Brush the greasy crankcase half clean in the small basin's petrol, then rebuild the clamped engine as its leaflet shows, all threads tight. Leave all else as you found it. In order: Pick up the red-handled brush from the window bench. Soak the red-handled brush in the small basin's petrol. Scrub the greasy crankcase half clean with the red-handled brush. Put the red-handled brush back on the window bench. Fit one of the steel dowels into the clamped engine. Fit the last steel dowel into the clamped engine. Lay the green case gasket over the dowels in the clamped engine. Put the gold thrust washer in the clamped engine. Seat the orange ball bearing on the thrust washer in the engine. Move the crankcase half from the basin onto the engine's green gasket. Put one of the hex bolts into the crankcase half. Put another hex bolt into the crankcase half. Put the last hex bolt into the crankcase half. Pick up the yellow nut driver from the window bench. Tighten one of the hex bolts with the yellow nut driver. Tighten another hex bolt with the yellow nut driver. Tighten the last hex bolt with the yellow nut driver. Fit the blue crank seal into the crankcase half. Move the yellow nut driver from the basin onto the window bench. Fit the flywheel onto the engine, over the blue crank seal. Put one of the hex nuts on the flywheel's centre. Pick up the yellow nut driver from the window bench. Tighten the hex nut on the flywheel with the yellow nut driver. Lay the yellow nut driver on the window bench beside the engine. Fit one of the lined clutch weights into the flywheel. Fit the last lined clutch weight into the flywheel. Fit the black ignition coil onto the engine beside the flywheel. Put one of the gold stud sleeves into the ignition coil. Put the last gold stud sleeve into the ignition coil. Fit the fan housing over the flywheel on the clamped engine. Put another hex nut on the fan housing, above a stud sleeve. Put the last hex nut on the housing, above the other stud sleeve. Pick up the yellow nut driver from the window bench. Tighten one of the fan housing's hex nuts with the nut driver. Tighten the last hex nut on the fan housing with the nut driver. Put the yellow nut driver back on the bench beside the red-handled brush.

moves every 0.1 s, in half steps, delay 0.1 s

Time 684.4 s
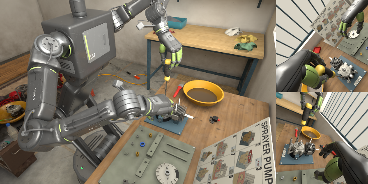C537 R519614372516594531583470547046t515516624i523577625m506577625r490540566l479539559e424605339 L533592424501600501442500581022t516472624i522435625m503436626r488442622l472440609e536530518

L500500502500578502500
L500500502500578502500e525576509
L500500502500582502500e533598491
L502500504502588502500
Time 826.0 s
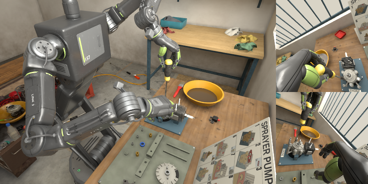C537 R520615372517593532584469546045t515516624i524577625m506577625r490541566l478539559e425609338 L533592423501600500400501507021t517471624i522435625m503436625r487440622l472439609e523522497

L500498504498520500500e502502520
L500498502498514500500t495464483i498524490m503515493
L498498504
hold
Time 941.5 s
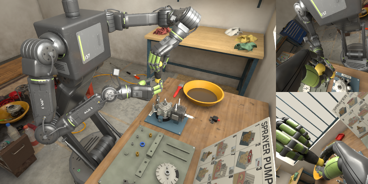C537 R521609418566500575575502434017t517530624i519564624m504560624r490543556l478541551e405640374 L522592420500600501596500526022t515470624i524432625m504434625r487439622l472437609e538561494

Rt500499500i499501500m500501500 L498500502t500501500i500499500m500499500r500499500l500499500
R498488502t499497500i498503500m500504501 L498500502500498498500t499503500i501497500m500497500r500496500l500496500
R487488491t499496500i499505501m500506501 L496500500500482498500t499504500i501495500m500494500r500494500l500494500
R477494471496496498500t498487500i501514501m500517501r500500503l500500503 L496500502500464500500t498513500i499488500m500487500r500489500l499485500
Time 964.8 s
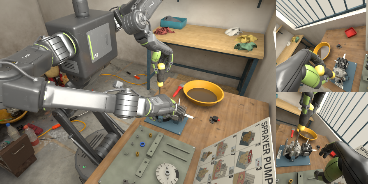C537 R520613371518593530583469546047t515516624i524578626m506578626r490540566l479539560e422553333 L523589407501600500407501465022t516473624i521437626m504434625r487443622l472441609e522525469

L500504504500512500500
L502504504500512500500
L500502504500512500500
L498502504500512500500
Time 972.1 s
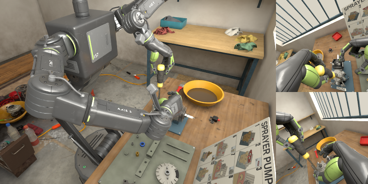C537 R525608391473539588594491533048t515515624i524578626m506578626r490540566l479539560e445564336 L523590407502600500400502497022t516474624i520438626m503435626r487445622l472442609e527527476

R508498543549498529500
R506498537542500524500
R504498522525500515500
R499498510
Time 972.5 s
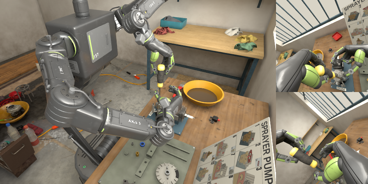C537 R526607399467501594594499533048t515515624i524578626m506578626r490540566l479539560e452575339 L523590407502600500400502497022t516474624i520438626m503435626r487445622l472442609e527527476

Lt501471490i500519493
hold
R498498504
R496496516
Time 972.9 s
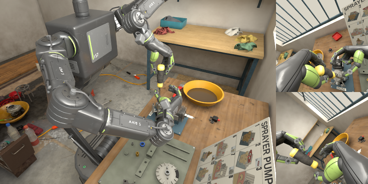C537 R526607399467499594594500533048t515515624i524578626m506578626r490540566l479539560e452576340 L523590407502600500400502497022t516474624i522438626m503435626r487445622l472442609e527526476

R493494529
R490494535
R490494535
R491494533
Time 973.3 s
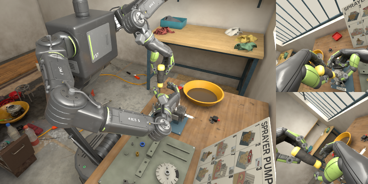C537 R525606405467499594594500533048t515515624i524578626m506578626r490540566l479539560e452576339 L523590407502600500400502497022t516474624i522438626m503435626r487445622l472442609e527527476

R491496531
R494498519
hold
hold
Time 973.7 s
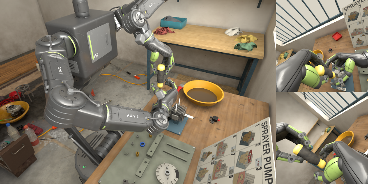C537 R524606409467499594594500533048t515515624i524578626m506578626r490540566l479539560e451576339 L523590407502600500400502497022t516474624i522438626m503435626r487445622l472442609e527527476

Rt500505500i500494500m500494500
hold
Rt500505500i500494500m500494500
Rt500504500i500493500m500494500
Rt500504500i500493500m500494500
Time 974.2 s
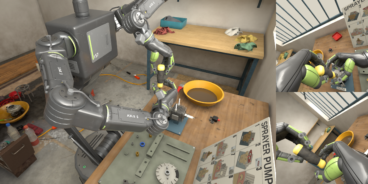C537 R524606409467499594594500533036t515520624i524572626m506572626r490540566l479539560e451576339 L523590407502600500400502497022t516474624i522438626m503435626r487445622l472442609e527527476

Rt500504500i500493500m500494500
Rt500504500i500493500m500494500
Rt500504500i500493500m500494500
Rt500505500i500493499m500494499
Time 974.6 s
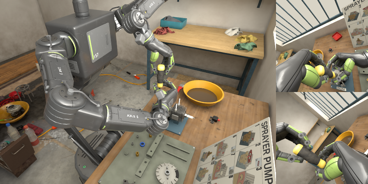C537 R524606409467499594594500533023t515525624i524563626m506564626r490540566l479539560e451576339 L523590407502600500400502497022t516474624i522438626m503435626r487445622l472442609e527527476

Rt500505500i500498499m500494499
Rt501506499i499495499m500497499
Rt501516495i498490497m500493497r500500498l500500498
Rt503526491i497485495m499488494r500500497
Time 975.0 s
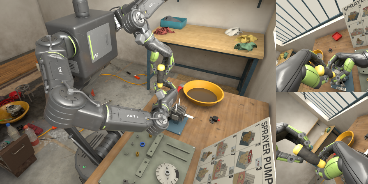C537 R524606409467499594594500533018t515527625i524560626m506561626r490540566l479539560e451576339 L523590407502600500400502497022t516474624i522438626m503435626r487445622l472442609e527527476

Rt503528489i497484493m499487493r500500497l501500497
Rt503528489i497483493m499486493r500500497
Rt503528490m499486494r500500497l501501498
Ri496484494r500500497l500500498
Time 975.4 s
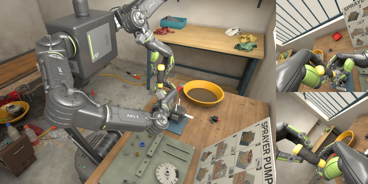C537 R524606409467499594594500533015t515529624i525559626m506559625r490540562l479539556e451576339 L523590407502600500400502497022t516474624i522438626m503435626r487445622l472442609e527527476

Rr500500497l500500498
hold
Rm500487494r500501497l500501498 Lt500478494i499515495m501509497
Lt500493498i499505498m500503499
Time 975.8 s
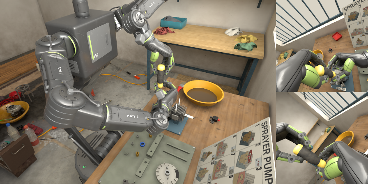C537 R524606409467499594594500533015t515529624i523559626m505559625r490540559l479540554e451576339 L523590407502600500400502497022t516474624i522438626m503435626r487445622l472442609e527527476

Lt500501500i500499500m500499500r500499500l500499500
Rr499501499l500501498 Lt500503500i500497500m500497500r500496500l500496500
Lt500504500i500495500m500495500r500494500l500494500
Lt500513499i500482499m500486499r500482500l500484501
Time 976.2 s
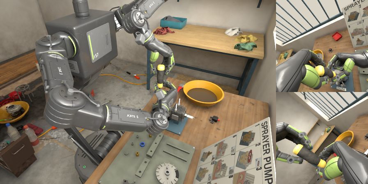C537 R524606409467499594594500533015t515529624i523559626m506559625r490541557l478541552e451576339 L523590407502600500400502497028t516477625i522435626m504432626r487442622l472439609e527527476

Rt503528490i498484494r500502499 Lt500509500i500486499m500489499l500484501
R500496504 Lt500505500i500492499m500494499l500488500
Lt499500500r500493500l501493499
hold
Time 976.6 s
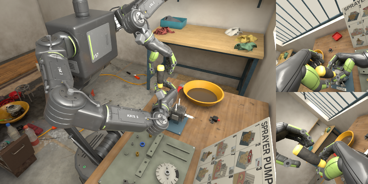C537 R524606409467499594594500533015t514529624i523558626m506559625r490543556l478541551e451576339 L523590407502600500400502497050t516486624i522421625m503421625r487425622l472422610e527526476

Lt500499500
Lt500499500
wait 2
L498498504500502500500
L498498504500512500500
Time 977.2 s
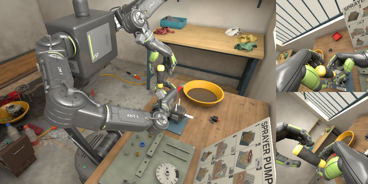C537 R524606409467499594594500533015t514529624i523558626m506559625r490543556l478541551e451576339 L523590407502600500400502497049t515485624i522421625m503421625r487422622l473419610e527526476

L498498502500526500500
L500498502500534500500
L500498504500534500500
L498498504500530502500e511500525
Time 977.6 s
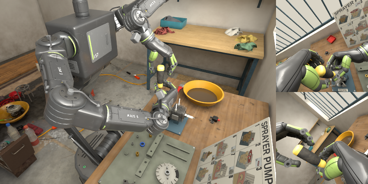C537 R524606409467499594594500533015t514529624i523558626m506559625r490543556l478541551e451576339 L523590407502600500402502517049t515485624i522421625m503421625r487422622l473419610e529527479

L498498504500524502500
L498498502498512500500
L498498502498504500500
hold
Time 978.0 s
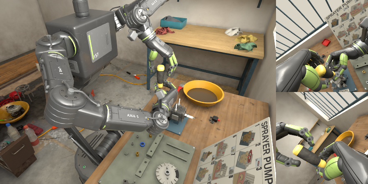C537 R524606410467499594594500533015t514529624i523558626m506559625r490543556l478541551e451576339 L523590407502600499405502531049t515485624i522421625m503421625r487422622l473419610e531527484

hold
R500498504
R502498504
R504498504
hold
